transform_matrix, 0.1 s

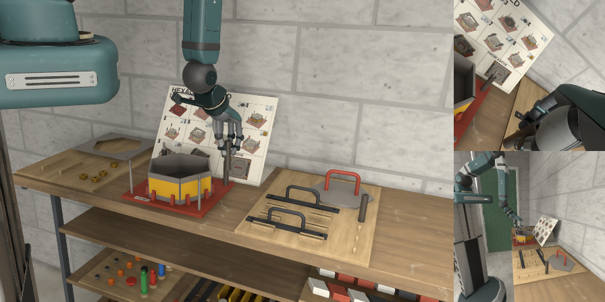R 434 210 197, 2 -3 -100, 87 50 0, 9, tips 14 35 125, 22 59 125, 4 59 125. Base. Camera 89 -681 553, 34 87 -35, 94 -35 3
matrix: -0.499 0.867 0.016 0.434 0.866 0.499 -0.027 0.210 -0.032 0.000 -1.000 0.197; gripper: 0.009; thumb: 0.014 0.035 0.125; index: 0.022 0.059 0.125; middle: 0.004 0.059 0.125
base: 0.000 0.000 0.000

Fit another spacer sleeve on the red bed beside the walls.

matrix: -0.566 0.825 0.004 0.391 0.825 0.566 -0.012 0.238 -0.012 -0.003 -1.000 0.195; gripper: 0.000; thumb: 0.017 0.047 0.121; index: 0.021 0.051 0.123; middle: 0.005 0.055 0.123
